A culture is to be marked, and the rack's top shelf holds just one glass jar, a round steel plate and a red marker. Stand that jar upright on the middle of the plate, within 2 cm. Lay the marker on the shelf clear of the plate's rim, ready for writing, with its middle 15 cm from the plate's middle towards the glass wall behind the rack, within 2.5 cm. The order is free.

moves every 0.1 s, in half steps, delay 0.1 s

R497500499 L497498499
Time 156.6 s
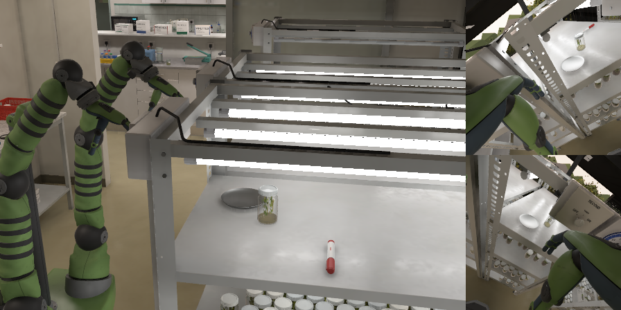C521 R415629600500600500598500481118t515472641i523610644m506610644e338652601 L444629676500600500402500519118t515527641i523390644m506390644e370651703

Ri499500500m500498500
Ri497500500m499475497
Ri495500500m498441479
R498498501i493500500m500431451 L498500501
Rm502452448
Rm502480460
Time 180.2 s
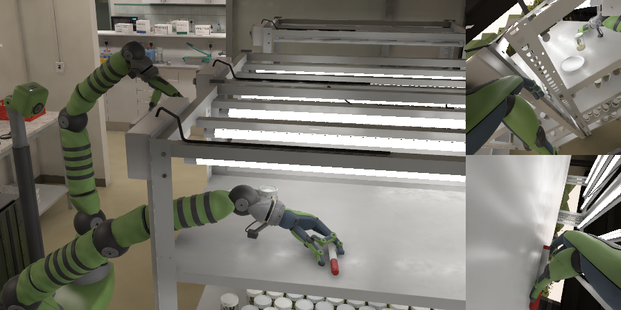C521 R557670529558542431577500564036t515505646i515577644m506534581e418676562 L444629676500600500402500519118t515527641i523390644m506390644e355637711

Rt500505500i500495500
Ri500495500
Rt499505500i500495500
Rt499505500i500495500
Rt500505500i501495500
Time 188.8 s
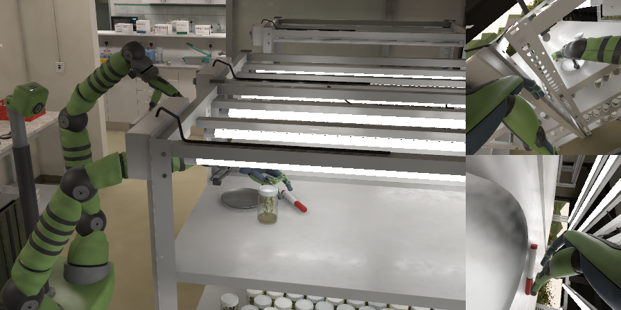C521 R534662607572543446563493578024t516513646i515569644m506534578e388648590 L444629676500600500402500519118t515527641i523390644m506390644e355637711

R380490431485486495500
R395490425487486495500
R416492424487486495500
R435492427490488496500
R454492448492490497500
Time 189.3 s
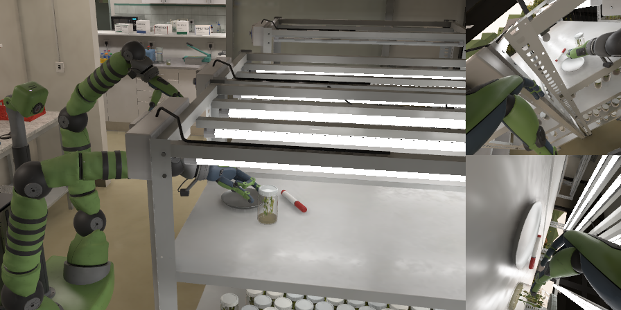C521 R512660594579534450554498584023t516513646i515569644m506534578e364639574 L444629676500600500402500519118t515527641i523390644m506390644e355637711

R474494468
hold
hold
hold
hold
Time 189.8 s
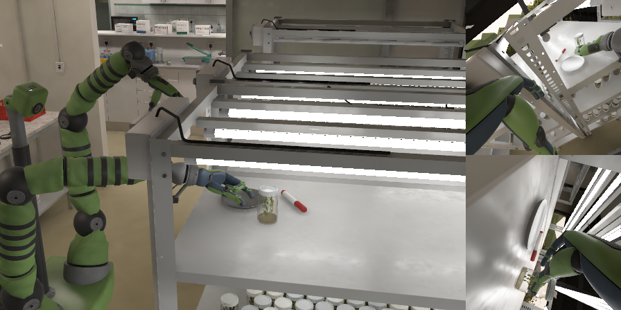C521 R507659587582531452550500586023t516513646i515569644m506534578e358639566 L444629676500600500402500519118t515527641i523390644m506390644e355637711

R496498500
Rt498496501i501506501m500500507
Rt498483500i503520502m499503526
Rt499474499i506533501m498535556
Rt499465494i507534499m499562557
Rt501477495i505523497m501570536
Rt500483495
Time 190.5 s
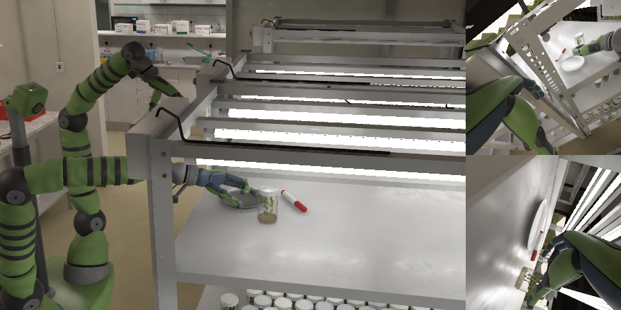C521 R507659587582531452551500586077t515489646i520600646m504563633e358639566 L444629676500600500402500519118t515527641i523390644m506390644e355637711

Ri501503499m501521500
hold
Rm500503500
hold
hold
hold
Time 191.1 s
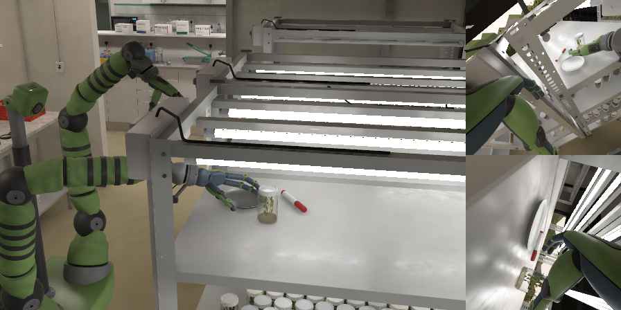C521 R507659587582531452551500586118t515472641i523610644m506611644e358639566 L444629676500600500402500519118t515527641i523390644m506390644e355637711

R520498490t500506502i500497500m500497500
R538498478500502500500t500511502i500491500m500491500
R558500467t500512502i500488500m500488500
R563500463t500509501i500499500m501500500
R559500465t500509501i500499500m500501500
R549498467t500502500i500497500m500497500
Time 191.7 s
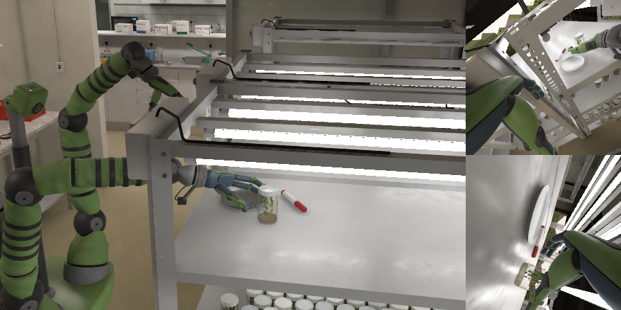C521 R514659583581531451551500586102t515484643i523601644m506601644e364640566 L444629676500600500402500519118t515527641i523390644m506390644e355637711

R539498473t500499498i500495500m500495500
R530498479i500495500m500495500
Rt500500499i500499500m500501500
R508496494t500505501i500497500m500499500
R501498497t500499500i500499500m500497500
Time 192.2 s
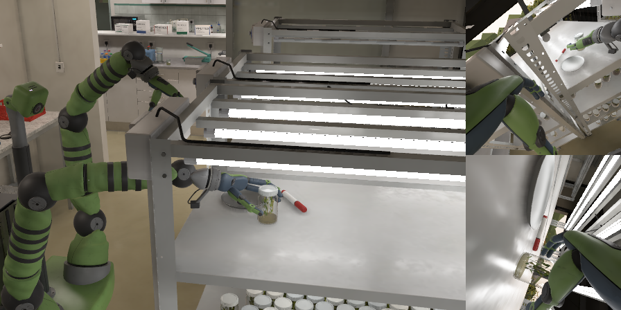C521 R523659577581531451551500586097t515486643i523597644m506599644e372643565 L444629676500600500402500519118t515527641i523390644m506390644e355637711

Rm500497500
hold
hold
Rt500501503i500495500m500495500
Rt500505500
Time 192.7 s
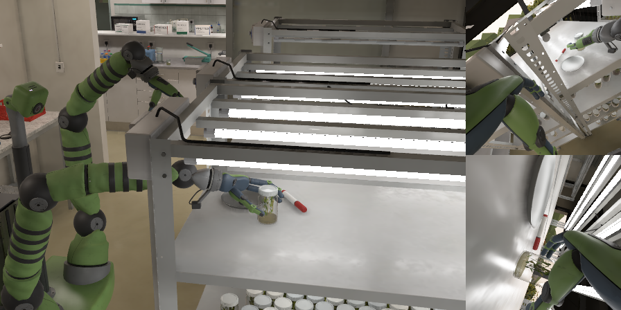C521 R524659577581531451551500586096t515485643i523596644m506597644e373643565 L444629676500600500402500519118t515527641i523390644m506390644e355637711

Rt500506499i500495500m500495500
Ri500495500m500495500
Ri500495500m500495500
Ri500495500m500495500
Rt501505499i500495500m500495500
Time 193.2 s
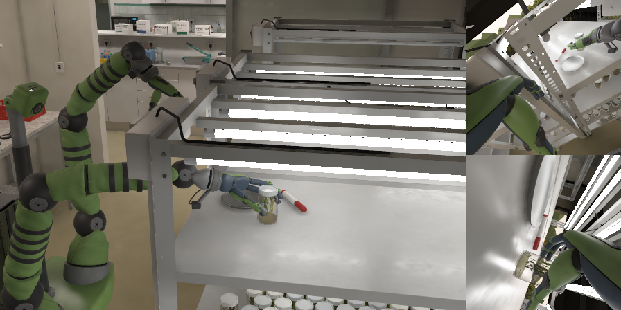C521 R523659577582531451551500586085t515488644i523587644m506588644e373643565 L444629676500600500402500519118t515527641i523390644m506390644e355637711

Rt500504501i500495500m500495500
Rt500505501i500495500m500495500
Ri500495500m500495500
Ri500495500m500495500
Rt500505501i500495500m500495500
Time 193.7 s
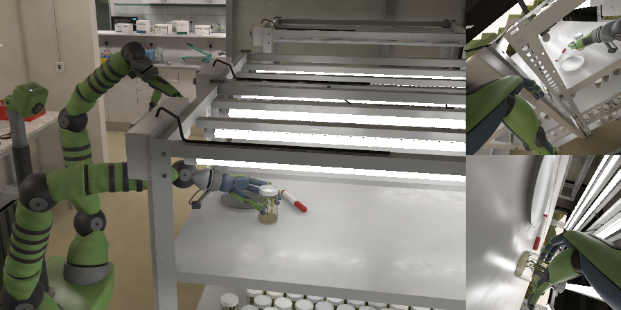C521 R523659577581531451551500586071t515495644i523580644m506581644e373643565 L444629676500600500402500519118t515527641i523390644m506390644e355637711

Rt500505501i500495500m500495500
Rt500499500i500501500m500495500
Rt500501500i500499500m500499500
Rt500508502i500495499m500498499
Rt500517503i499490498m500496498
Rt500521504i499487497m500494498
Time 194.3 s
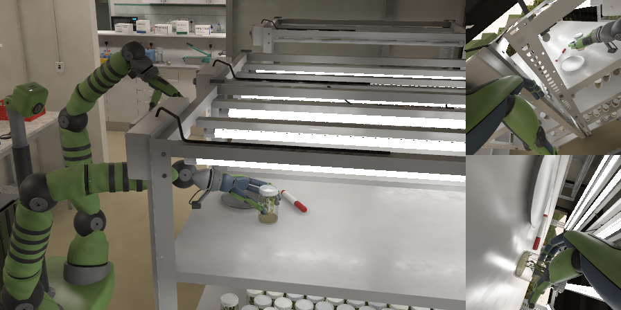C521 R524659577582531451551500586065t515497644i523578644m506576644e373643565 L444629676500600500402500519118t515527641i523390644m506390644e355637711

R496492502t500518503i499487497m500493498
R496484502t501517503i499485497m500491498
R496474502
R496466502
R496470502
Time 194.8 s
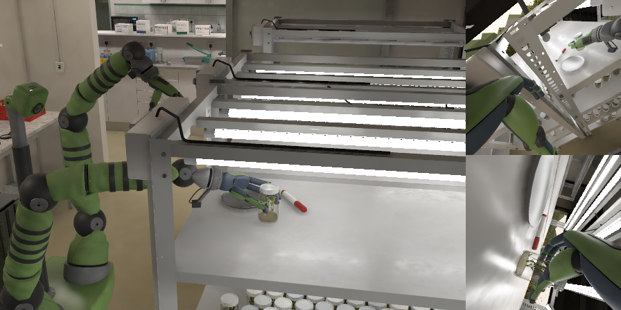C521 R524657577581531451551500586060t515502646i523577644m506576644e373643565 L444629676500600500402500519118t515527641i523390644m506390644e355637711

R496480502
hold
hold
hold
R486492519500496496500
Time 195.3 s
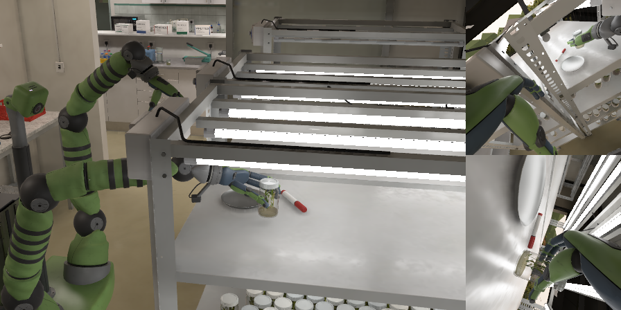C521 R523654577582531451551500586059t515502646i523577644m506576644e373643564 L444629676500600500402500519118t515527641i523390644m506390644e355637711

R476490540501492493500
R463486567501486491500
R457484585501480491500
R451486596500478494500
R448490600500478496500
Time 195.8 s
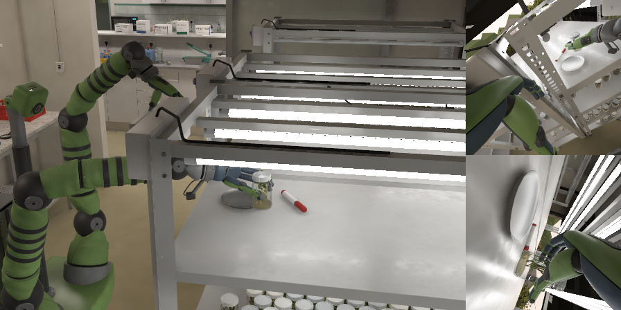C521 R519652588586528458544498590059t515502646i523577644m506576644e369642564 L444629676500600500402500519118t515527641i523390644m506390644e355637711

R448496600499478498500t500514502
R451500596499478503500
R456506588499480507500
R462512574499484509500
R473520550499488507500
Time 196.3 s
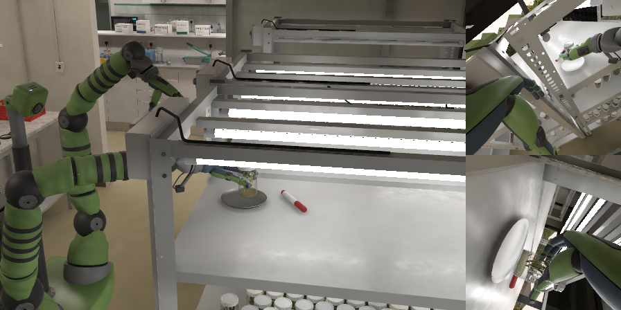C521 R510652607591528471531498595059t515502647i523577644m506576644e364641564 L444629676500600500402500519118t515527641i523390644m506390644e355637711

R482526529
R491526510
R495522504
hold
hold
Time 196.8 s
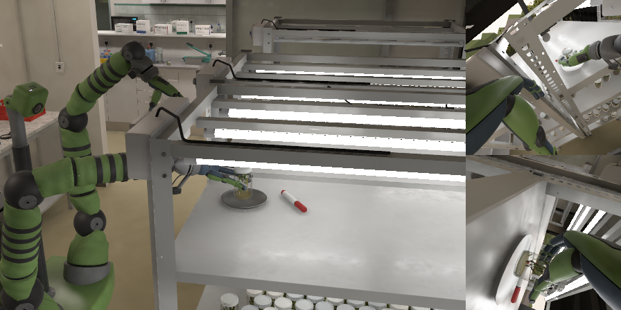C521 R508657612592530474527500596059t515502647i523577644m506576644e364641563 L444629676500600500402500519118t515527641i523390644m506390644e355637711

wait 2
Rt500510501i499489498m500494498
Rt500503501i500496500m500498500
Rt500499500i500501500m500501500
Ri500501500m500501500
Rt500499500i500502500m500502500
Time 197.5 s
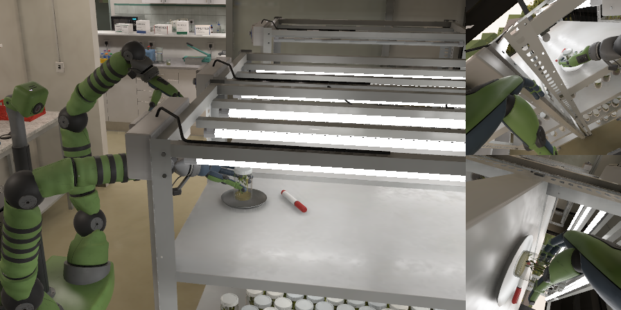C521 R508658612592530474527500596063t515500646i524578644m506577644e364641563 L444629676500600500402500519118t515527641i523390644m506390644e355637711

Rt500498500i500502500m500502500
Rt500494499i500507500m500507500
Rt500488499i500514499m500515499
Rt500489499i500512499m500513499
Rt500494497
R494500500t500500497i500501500m500502500
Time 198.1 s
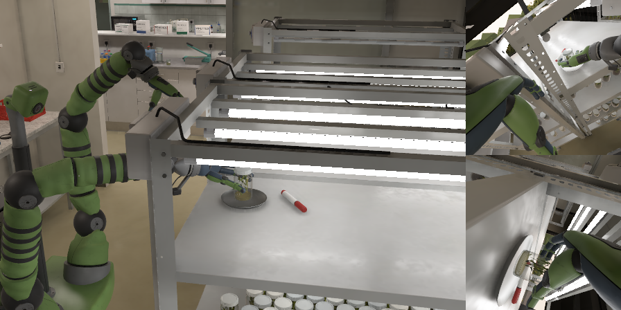C521 R508658612592530474527500596086t515490646i524591644m506591644e364641563 L444629676500600500402500519118t515527641i523390644m506390644e355637711

R476498506
R453494513
R424490521
R402490526
R385490520
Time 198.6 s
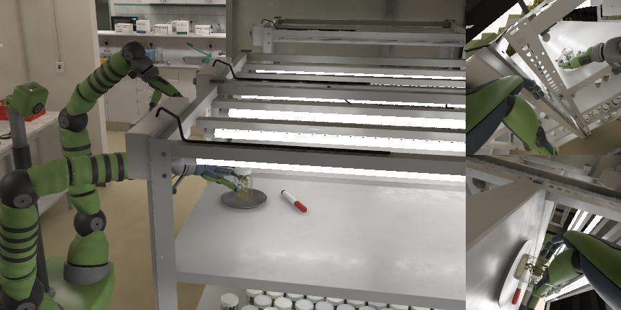C521 R502657614592530474527500596088t515490643i524592644m506593644e359640563 L444629676500600500402500519118t515527641i523390644m506390644e355637711

R379490511
R382492502
R389492499
R404494499
R422494500
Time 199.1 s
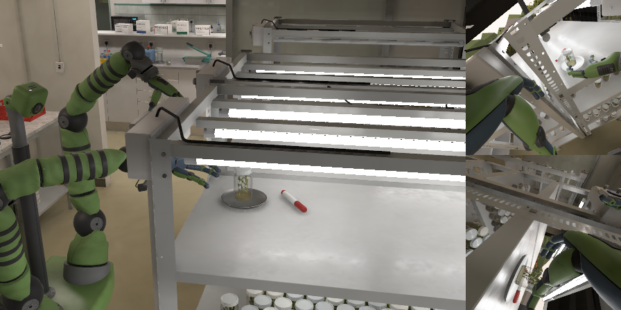C521 R480656616592530474527500596088t515490643i524592644m506593644e342640555 L444629676500600500402500519118t515527641i523390644m506390644e355637711

R448496500
hold
hold
hold
hold
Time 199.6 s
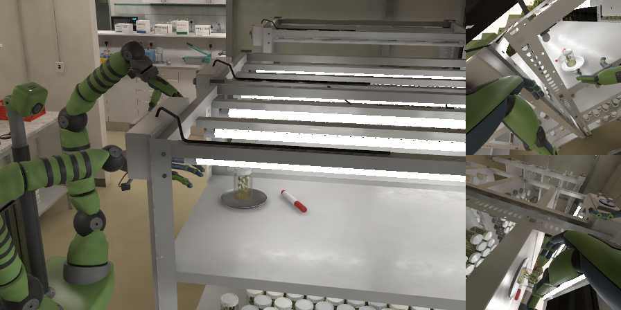C521 R470655615592530474527500596088t515490643i524592644m506593644e336642550 L444629676500600500402500519118t515527641i523390644m506390644e355637711

hold
hold
hold
hold
hold
hold
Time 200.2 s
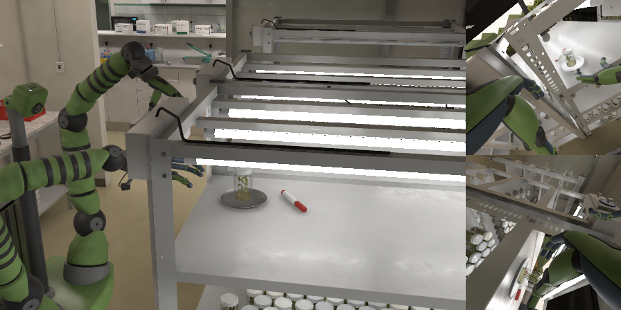C521 R470655615592530474527500596088t515490643i524592644m506593644e336642550 L444629676500600500402500519118t515527641i523390644m506390644e355637711

hold
hold
hold
hold
hold
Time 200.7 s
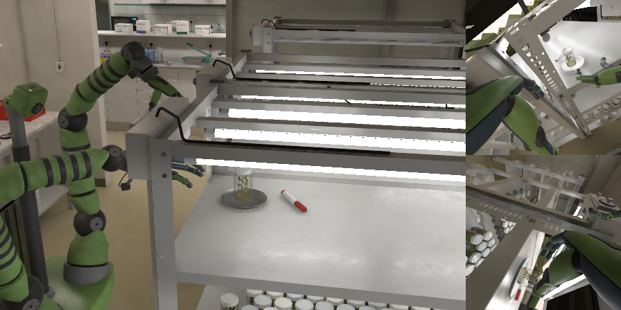C521 R470655615592530474527500596088t515490643i524592644m506593644e336642551 L444629676500600500402500519118t515527641i523390644m506390644e355637711

done
